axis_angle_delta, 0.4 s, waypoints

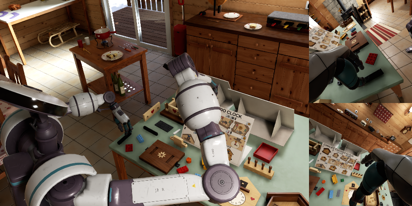R 684 -116 568, 0 0 -100, 100 0 0, 119, tips 21 -14 152, 30 130 154, 6 130 155. L 562 481 72, 1 0 -100, -28 96 0, 28, tips 21 -34 153, 33 -81 155, 9 -82 155. Base. Camera -38 -861 1295, 44 69 -58, 80 -59 -9

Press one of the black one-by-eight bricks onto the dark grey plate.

right position: 0.0 0.0 0.0; rotation: 0.30 -0.86 -0.41 0.2
left position: -0.3 0.0 -0.7; rotation: 0.27 0.23 0.94 0.7; gripper: 2.8; thumb: 0.0 0.1 0.0; index: 0.0 0.0 0.0; middle: 0.0 0.0 0.0
base: 0.0 0.0 0.0
